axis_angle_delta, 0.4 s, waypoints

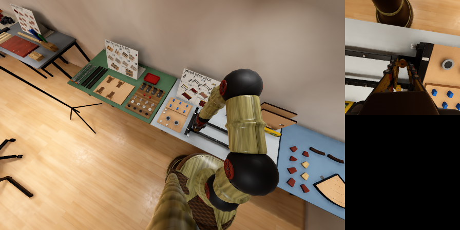R 385 167 87, 1 0 -100, -18 98 0, 24. Base. Camera 31 221 1057, 36 18 -92, 44 -90 0

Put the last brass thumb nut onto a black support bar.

position: 0.0 0.1 -2.2; gripper: 0.0
base: 0.0 0.0 0.0
